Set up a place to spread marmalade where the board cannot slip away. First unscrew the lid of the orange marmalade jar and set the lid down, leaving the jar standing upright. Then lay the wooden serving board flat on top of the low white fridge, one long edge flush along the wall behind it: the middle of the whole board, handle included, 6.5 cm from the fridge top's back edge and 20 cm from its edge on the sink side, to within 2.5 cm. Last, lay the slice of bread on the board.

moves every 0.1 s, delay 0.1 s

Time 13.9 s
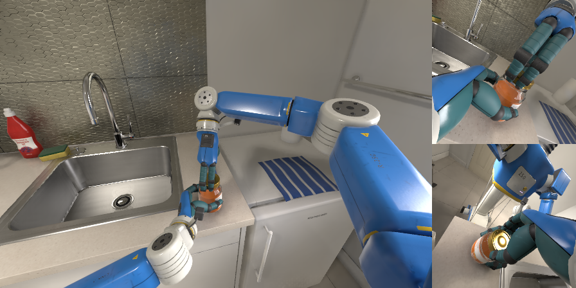C530 R496588348499600500496500400051t517513624i522579625m504580625e562539332 L496604348573531561565500424061t515489624i521414625m504412625e405610265

R499499497500446499500e464470496
R499497497500454499500e472474495
R500495498500473498500
R500494498
Rt502550481 Lt505451484m500522496
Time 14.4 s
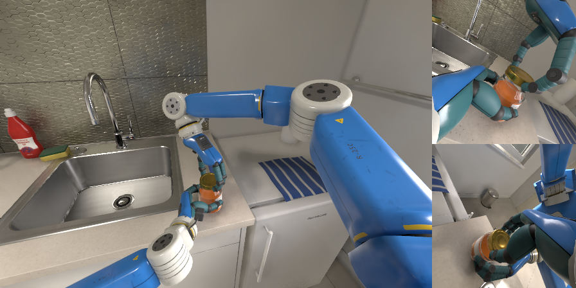C530 R496588348500600500567500426051t518513624i522579625m504579625e549530331 L497604348573531561565500424061t515489624i521414625m504412625e406610265

R500496498
hold
hold
R500493499499504500500e498495498 Lt504458488i499530495m500519497
R500486499499508500500e499490496 Lt501481498i500513500m500508500
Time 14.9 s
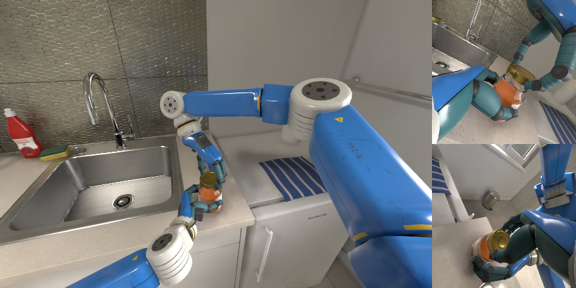C530 R496586348501600500568500427051t517513624i522579625m504579625e549530331 L496604348573531561564500424061t515489624i521414625m504412625e406610265

R499482503500516500500 Lt500501500i500499500m500499500
R497482507500524500500 Lt500503500i500497500m500497500
R495489514500532500500 L500498499t500504500i500496500m500495500
R493495519500537500500e498505502 Lt500517499i500487500m500486500
R492499521500539500500t502550482e499506502 Lt500522498i500484499m500484500
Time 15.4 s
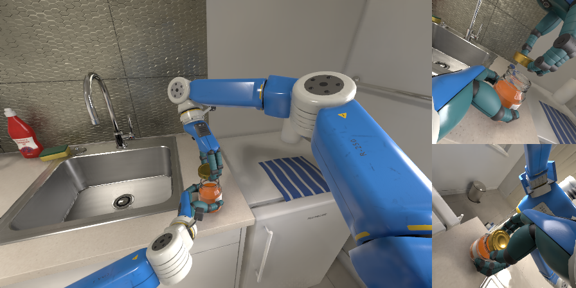C530 R495580351500600499541499409051t516513624i522579625m504580625e549527330 L496604348573531561564500424068t515492624i521410625m504409625e406610265

R491500522500541500500e501507502 L498498497t500516499i500489499m500488500
R491500521501540500500e504506502 L492494492t500506500i500497500m500498500
R491500522501540500500e506504501 L485488486t500499501
R491499521501540500500e511509502 L480484482
R491500521500540501500e516517504 L478483480t500494501i500506500m500505499
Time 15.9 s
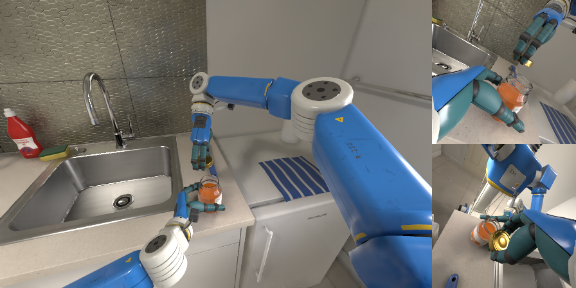C530 R491580362501600499474500404051t514513624i522579625m504580626e550530330 L493602346573531561565500424096t515511623i521397625m504395626e402609263

R491500521500540501500e519518504 L476482482501501501500t500486501i500514501m500511500
R492500522500540500500e519513501 L472482484501501503500t500486501m500512500
R492501520501541500500e520502498 L463482487501504510500t500488500i500512500m500512500
R492503517501540500500t506550482 L455480490502507517500t500490500i500510500m500512500
R494506514501540500500 L451479493503508521500t500489500i500510500m500512500e452441475
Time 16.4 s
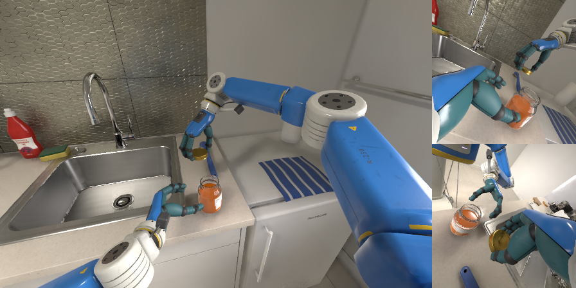C530 R486581374500600499417500444051t514513624i522579625m504580626e559535331 L480594338572535560563504422071t515496625i521411626m504408625e388601255

R495510511501540500500 L449480495503508521500t500488500i500511500m500512500e457437469
R497514508501540500500 L449481496503508521500t500491500i500504500m500507500e464437464
R498517504501540500500 L450481495503508522500t500498500i500505500m500505500
R499519501501540500500 L450481495503508522500t500498500m500504500
R499521499501539501500e503474489 L451481495502508521500t501493499i500508499m500503499
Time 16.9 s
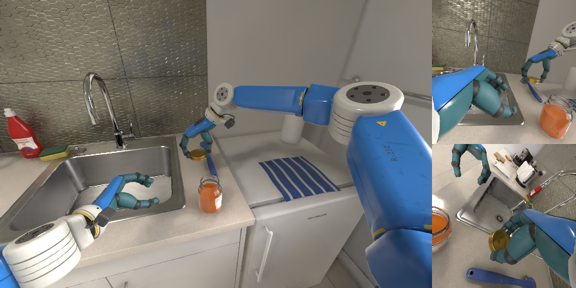C530 R484588380501600499401501510051t515513624i522579625m504580626e570530327 L454586335563557553545529416044t515482625i521423626m504423625e368571240

R499522498501538501500 L453483496502508520500t500498500i500501500m500502500
R500522498500537500500 L455483496502508520500
R500520497500534500500 L459485496502507518500
R500518498500531500500e453462488 L461485496502506517500
R501516499500529500500e453471489 L463487497502506516500
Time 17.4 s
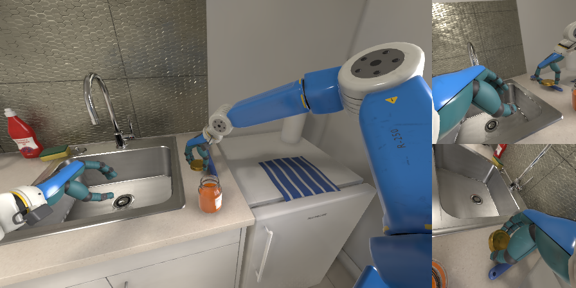C530 R484599380500600499427500568051t515513624i522579625m504580626e564515322 L431579334547574548520544413039t515480625i521426626m504426625e364547222

R501516499500526499500e466489496 L461486496502507517500
R501516499500522500500e484506505 L460485496502507518500e508471482
R501515500501515500500e495512508 L462484497503506518500e508474485
R502512500e499512508 L466486497503506517500e506484488
R502510499500502500500e501510507 L469488497502506515500e503494491
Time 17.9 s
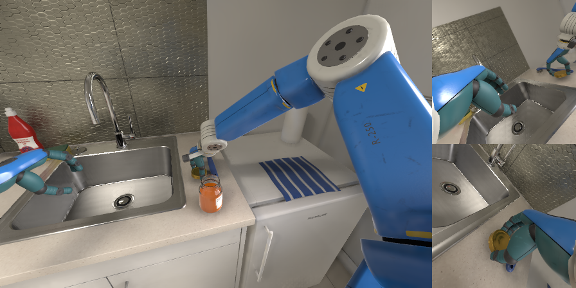C530 R484607380500600499459501591051t515513624i522579625m504580626e551509321 L410572333529583548497551414040t515481625i521426626m504426625e368533212

R501508499e502510506 L470489496501505514500e501500493
R501507499e503510506 L473490496501505513500
R501505499e502508504 L481492497501504510500
Re501505503
hold
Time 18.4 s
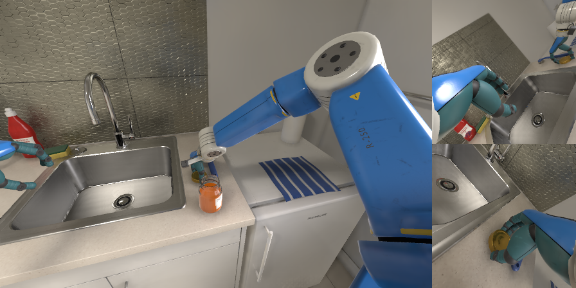C530 R484611381500600500461500592051t515513624i522579625m504580625e553514324 L395568332514586548478550416040t515481625i521426626m504426625e369532207

hold
R501502499t506550482i498468491
hold
hold
L502499500
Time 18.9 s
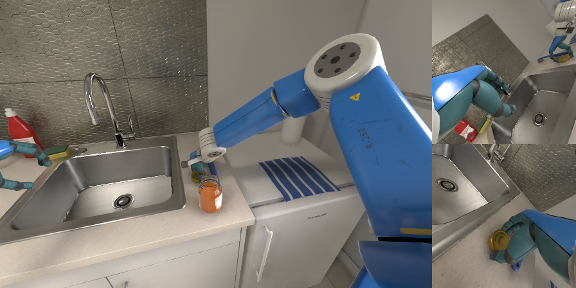C530 R484611381500600500461500592051t516513624i522579625m504580625e553514324 L395568332513586548477550417040t515481625i521426626m504426625e368532208

L503499501
hold
L502498500
hold
hold
Rt502535492i498479496m501486497
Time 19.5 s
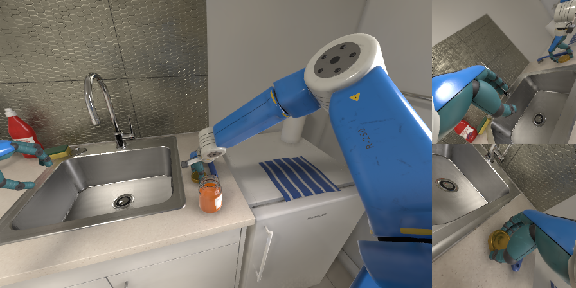C530 R484611381500600500461500592051t517513624i522579625m504579625e553514324 L395568332513586548477550417040t515481625i521426626m504426625e368532208

R501501499t500508500i499495500m501497500e503505503
Rt500499500i500501500m500501500
Rt500497499i501504500m500504500
Rt500494499i500507500m500507500
Rt499483499i500521500m500521500
Ri499521499m501525499
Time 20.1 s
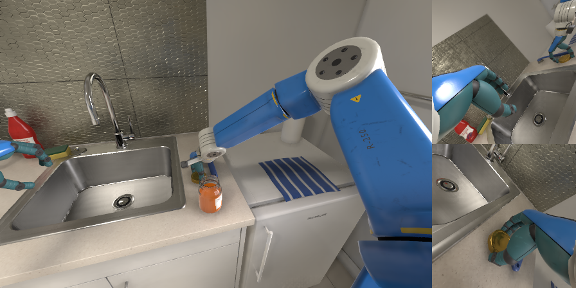C530 R484612381500600500461500592059t517508624i522582625m503582625e554515325 L395568332513586548477550417040t515481625i521426626m504426625e368532208

Rt499491500i500522497m501524498
Rt499500500i500502499m501516498
Ri500494501
R502499499t499503501i500495502m500498501
Ri500498500m500492502
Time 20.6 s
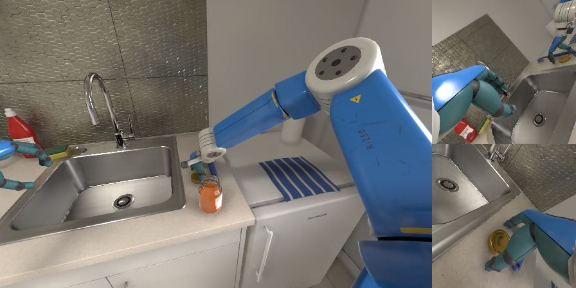C530 R484612380500600500461500592095t515495624i521601626m504611623e554515324 L395568332513587548477550417040t515481625i521426626m504426625e368532207

Rt500501500i500501499m500491502
Ri500500499m500493501
Ri500502499m500494501
Rm500494500
Ri500504498m500494500
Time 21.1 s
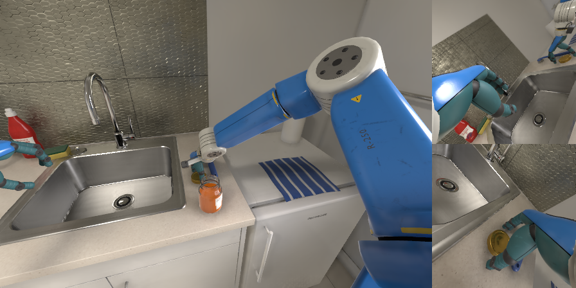C530 R484612381500600500461500592087t515497624i521596627m504603625e554515324 L395568332513587548477550417040t515481625i521426626m504426625e369532208

R501500499i500508498
R501492499t500512501i500499500m500496501e505502500
R501482499t501528501i500488502m500491501e512501499
R502469499t502535498i499480502m500489500e518500497
R502459499t500490499i500504498m500501500e519496495
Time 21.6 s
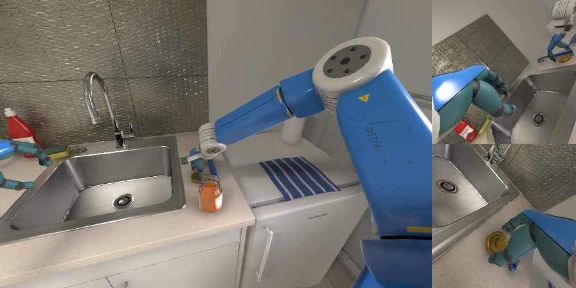C530 R484607380500600500461501592062t516514626i521588629m505594626e556515324 L395568332513587548477550417040t515481625i521426626m504426625e369532207

R503454499i501512496e516491492
R504453498t499487501i501520496m500496500e513486489
R506459496503498502500t500506499i501503497m500489500
R510465494506496504500t500509500i500494499
R513472493510493507500t500507499i500490500m500488500
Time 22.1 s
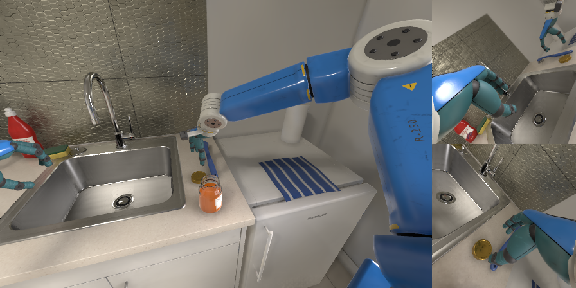C530 R486587380499600502459498591065t515510625i521595626m505586626e565510319 L395568332513587548477550417040t515481625i521426626m504426625e369532207

R515477493512491509500t500509500i500489500m500488500
R516481492514490510500t500509500i500490500m500489500
R517483491514490510500t500508500i500490500m500494500
R518484490514490510500t500503500i500489500m500497500
R518484490513490510500t500502500i500495500
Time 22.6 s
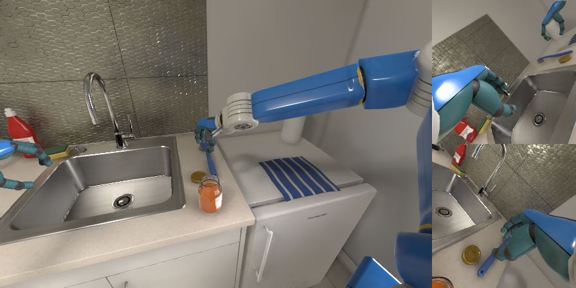C530 R492576377482596523448471581039t516521625i521579626m505572626e583511312 L395567332513587548477550417040t515481625i521426626m504426625e368532208

R518483490513489510500i500494500
R518484490513489510500
R516486491512491508500
R513489493510493506500
R508493495506496504500
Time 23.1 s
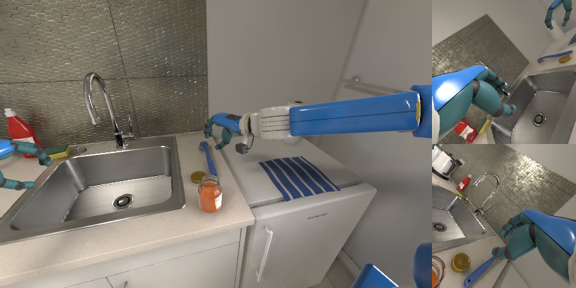C530 R499568373463585538442447562034t516522625i521571626m505572626e602522303 L395567332513587548477550417040t515481625i521426626m504426625e368532208

hold
hold
hold
hold
hold
B500501500
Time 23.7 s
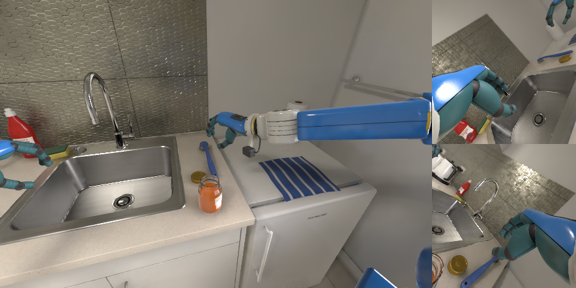C530 R500567372460582540442443558034t516522625i521571626m505572626e606524300 L395568332513587548477550417040t515481625i521426626m504426625e368532208

B500505500
B500509500
B500513499
B500517499
B500521499
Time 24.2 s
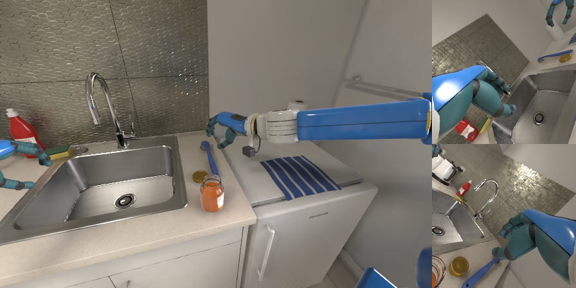C530 R500568372459582540442443559034t516522625i521571626m505572626e605524300 L395567332513587548477550416040t515481625i521426626m504426625e367532207

B500524499
B500528498
R499498499 B500532498
B499536498
B499540498
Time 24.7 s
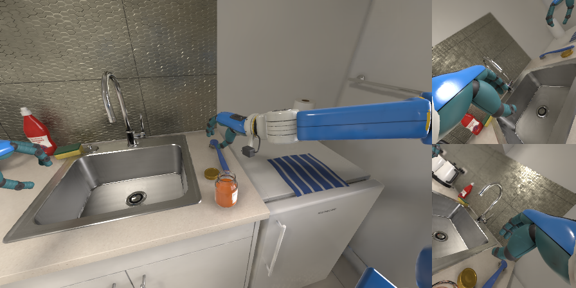C530 R500568372460582540442443559034t516522625i521571626m505572626e605524300 L395567332513587548477550416040t515481625i521426626m504426625e367532207

B500543498
B500546497
B500549497
B500553497
B500555497
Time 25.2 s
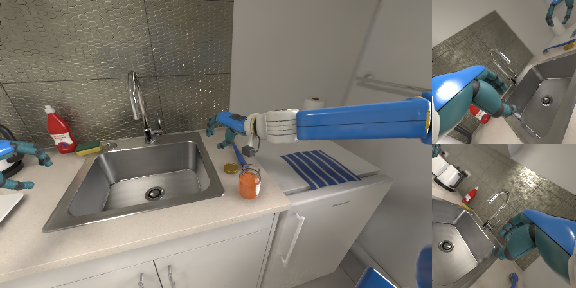C530 R500567372460582540442443559034t516522625i521571626m505572626e605524300 L395567332513587548477550416040t515481625i521426626m504426625e368532207

B499558497
B499561497
B499564497
B500566497
B500568496
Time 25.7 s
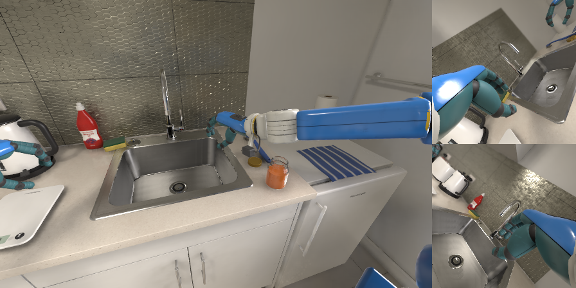C530 R500567372460582540442443559034t516522625i521571626m505572626e605524300 L395567332513587548477550417040t515481625i521426626m504426625e368532207

B500569496
B499571496
B500573496
B500575496
B500575496
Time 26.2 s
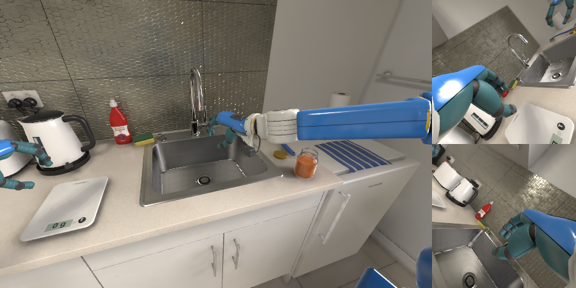C530 R500567372460582540442443559034t516522625i521571626m505572626e605524300 L395567332513587548477550416040t515481625i521426626m504426625e367532207

B499577496
B499578496
B500579496
B500578496
B500578496
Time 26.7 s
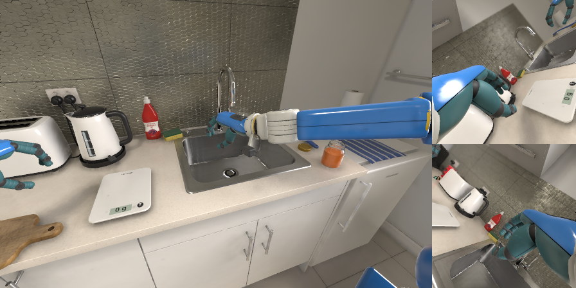C530 R500567372460582540442443559034t516522625i521571626m505572626e605524300 L395567332513587548477550417040t515481625i521426626m504426625e368532208

B499578495
B499578495
B500578496
R500498498 B500576496
B500576496
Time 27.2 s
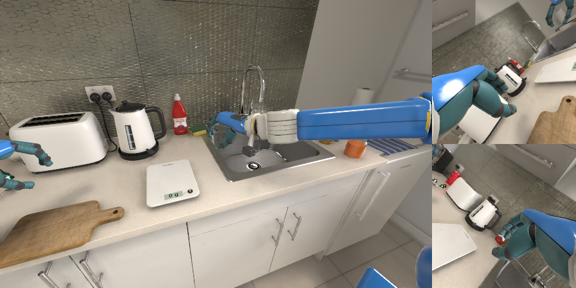C530 R500567372460582540442443559034t516522625i521571626m505572626e605524300 L395567332513587548477550417040t515481625i521426626m504426625e368532208

B499575496
B499573496
B500573496
B500571496
B500568497
